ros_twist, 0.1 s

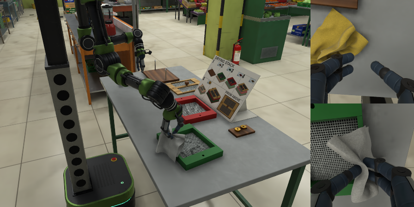R 318 -593 107, -1 0 -100, -99 -12 1, 1, tips 0 -9 143, 12 9 145, -12 9 145. L 423 169 150, 0 0 -100, 0 -100 0, 28, tips 0 23 145, 12 -22 147, -12 -22 147. Base. Camera -76 -1428 746, 31 83 -46, 93 -36 -1

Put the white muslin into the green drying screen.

right_twist: {linear: {x: 0.140, y: 0.014, z: -0.108}, angular: {x: 0.00, y: 0.00, z: 0.00}}
right_gripper: {position: 0.000}
right_thumb: {thumb_x: 0.000, thumb_y: 0.000, thumb_z: 0.000}
right_index: {index_x: 0.000, index_y: 0.000, index_z: 0.000}
right_middle: {middle_x: 0.000, middle_y: 0.000, middle_z: 0.000}
left_twist: {linear: {x: 0.000, y: 0.000, z: 0.000}, angular: {x: 0.00, y: 0.00, z: 0.00}}
left_gripper: {position: 0.028}
left_thumb: {thumb_x: 0.000, thumb_y: 0.000, thumb_z: 0.000}
left_index: {index_x: 0.000, index_y: 0.000, index_z: 0.000}
left_middle: {middle_x: 0.000, middle_y: 0.000, middle_z: 0.000}
cmd_vel: {linear: {x: 0.000, y: 0.000}, angular: {z: 0.00}}
